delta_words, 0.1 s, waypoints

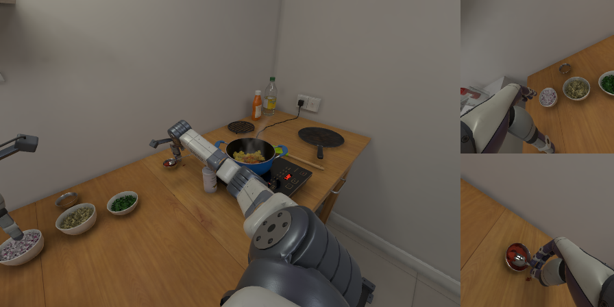R -243 497 726, 4 99 11, -50 -8 86, 2, tips 15 39 125, 24 55 125, 6 55 125, -11 43 57, -22 41 52. L -469 330 245, 0 100 0, 89 0 -45, 96, tips 15 12 123, 21 -106 124, 4 -106 125, -13 -107 122, -28 -104 102. Base. Head -63 33. Camera 1342, 0 55 84, 100 0 0

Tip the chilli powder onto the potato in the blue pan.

R right 2 up 6 away 2 tipnear 2 tipleft 4 close 1t500510497i499496498m500495498r500500500l501499501 L right 0 B500500500 E503499
